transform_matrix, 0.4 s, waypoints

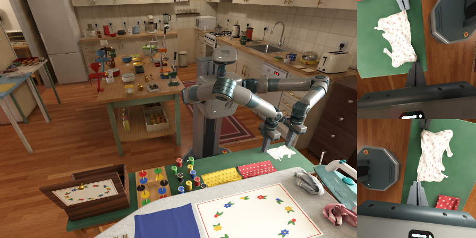R 505 95 813, 1 1 -100, 100 -2 1, 2. L 505 272 813, 0 -1 -100, -100 3 0, 2. Base. Camera 1226 -654 1633, -81 23 -54, 29 96 -3
right matrix: 0.017 1.000 0.007 0.505 1.000 -0.017 0.007 0.095 0.007 0.006 -1.000 0.813; gripper: 0.002
left matrix: -0.029 -1.000 0.001 0.505 -1.000 0.029 -0.012 0.272 0.012 -0.001 -1.000 0.813; gripper: 0.002
base: 0.000 0.000 0.000

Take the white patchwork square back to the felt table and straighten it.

right matrix: 0.017 1.000 0.007 0.507 1.000 -0.017 0.007 0.096 0.007 0.007 -1.000 0.843; gripper: 0.001
left matrix: -0.010 -1.000 -0.001 0.508 -1.000 0.010 -0.013 0.271 0.013 0.001 -1.000 0.843; gripper: 0.000
